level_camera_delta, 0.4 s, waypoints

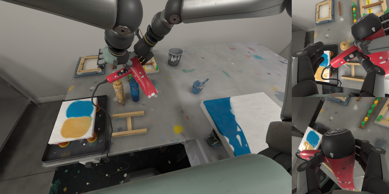R -68 346 511, -54 82 19, 67 28 68, 71, tips 0 -46 145, 23 42 147, 0 43 147, -23 43 147. L -139 306 436, -31 79 53, 95 31 8, 89, tips 0 54 145, 23 -52 147, 0 -52 147, -23 -53 147. Base. Camera 647, 0 78 63, 100 0 0

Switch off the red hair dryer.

R501498499499500500485t500533494i500480497m500481497r500482498 L489515503500500500501t500500500i500500500m500500500r500500500 B500500500
